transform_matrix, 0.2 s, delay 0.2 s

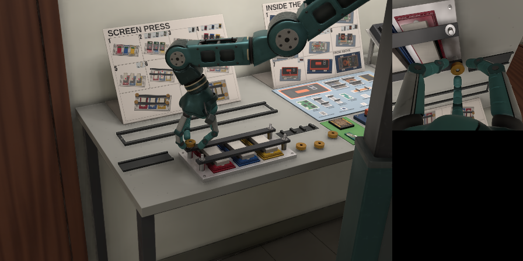R 148 481 923, 4 18 -98, 21 96 18, 40, tips 0 -29 152, 24 14 152, -24 14 152. Base. Camera -1077 470 1596, 89 0 -46, 0 -100 1
matrix: -0.978 0.207 0.037 0.148 0.210 0.961 0.181 0.481 0.001 0.184 -0.983 0.923; gripper: 0.040; thumb: 0.000 -0.029 0.152; index: 0.024 0.014 0.152; middle: -0.024 0.014 0.152
base: 0.000 0.000 0.000

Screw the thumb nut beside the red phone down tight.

matrix: -0.825 -0.557 -0.097 0.148 -0.565 0.811 0.149 0.481 -0.004 0.177 -0.984 0.924; thumb: 0.000 -0.028 0.153
base: 0.000 0.000 0.001
